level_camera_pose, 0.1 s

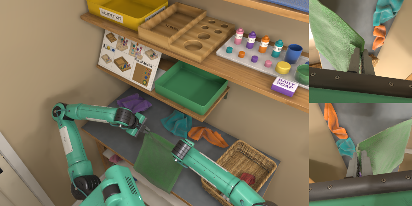R 111 1063 704, 14 85 51, -52 50 -69, 6. L -78 1064 844, 47 84 27, 52 -51 68, 5. Base. Camera 1362, -3 71 70, 100 4 0
R528766426514585551448550431006 L481766461547584527552449568005 B500500500

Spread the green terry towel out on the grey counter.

R532766431517582555449555434004 L485766466550581531550444566005
